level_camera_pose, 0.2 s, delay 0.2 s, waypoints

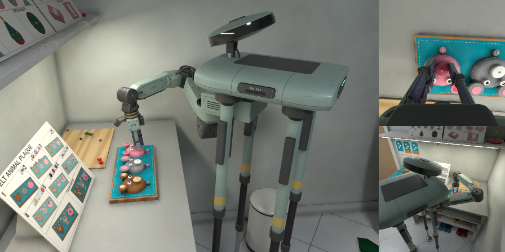R -231 689 1254, 13 99 3, 18 0 -98, 30. Base. Camera 752, 0 43 90, 100 -1 0
R442672563513599503518500402030 B500500500

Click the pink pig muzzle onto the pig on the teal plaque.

R442672563513599502518500402039
